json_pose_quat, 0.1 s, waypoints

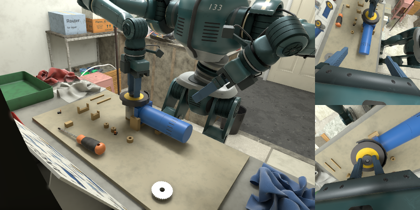R 387 -60 123, 0 0 -100, 28 96 0, 29. L 379 203 216, 0 -64 -77, -100 0 0, 110. Base. Camera 875 405 438, -71 -52 -47, -62 78 7
{"right": {"position": [0.387, -0.060, 0.123], "rotation": [0.000, -0.144, -0.990, 0.000], "gripper": 0.029}, "left": {"position": [0.379, 0.203, 0.216], "rotation": [0.242, 0.664, -0.664, 0.242], "gripper": 0.110}, "base": [0.000, 0.000, 0.000]}

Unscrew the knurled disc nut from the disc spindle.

{"right": {"rotation": [0.000, 0.091, -0.996, 0.000], "gripper": 0.000}}
